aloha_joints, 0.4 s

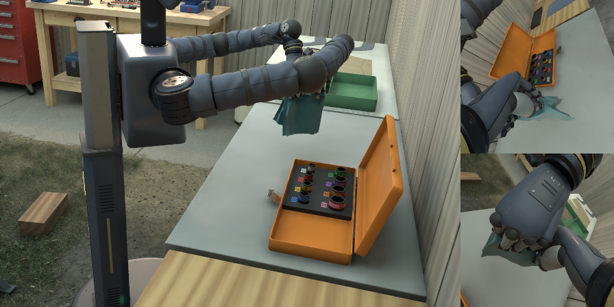R joints 104 18 -99 66 129 -63 -44, 598 15 208, 0 1 -100, 7 100 1, 0, tips 13 36 124, 21 50 125, 2 51 125, -13 47 122, -27 49 109. L joints 87 28 -69 89 107 -79 -33, 512 20 210, 0 0 -100, 8 100 0, 0, tips 14 -36 124, 21 -50 126, 3 -49 126, -13 -47 122, -28 -49 109. Torso joints 611. Base. Camera -197 -1342 726, 31 84 -44, 95 -32 5
[1.514, 0.497, -1.199, 1.554, 1.872, -1.372, -0.584, 0.00, 0.014, -0.036, 0.124, 0.021, -0.050, 0.126, 0.003, -0.049, 0.126, -0.013, -0.047, 0.122, -0.028, -0.049, 0.109, 1.821, 0.309, -1.721, 1.156, 2.247, -1.099, -0.764, 0.00, 0.013, 0.036, 0.124, 0.021, 0.050, 0.125, 0.002, 0.051, 0.125, -0.013, 0.047, 0.122, -0.027, 0.049, 0.109, 0.611, 0.000, 0.000, 0.000]

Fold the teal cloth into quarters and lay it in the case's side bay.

[1.522, 0.480, -1.198, 1.549, 1.866, -1.366, -0.560, 0.00, 0.019, -0.068, 0.109, 0.019, -0.031, 0.117, 0.005, -0.039, 0.121, -0.013, -0.047, 0.121, -0.028, -0.049, 0.109, 1.827, 0.325, -1.713, 1.158, 2.249, -1.119, -0.769, 0.00, 0.019, 0.068, 0.109, 0.019, 0.031, 0.116, 0.004, 0.041, 0.120, -0.013, 0.047, 0.122, -0.027, 0.050, 0.109, 0.611, 0.000, 0.000, 0.000]
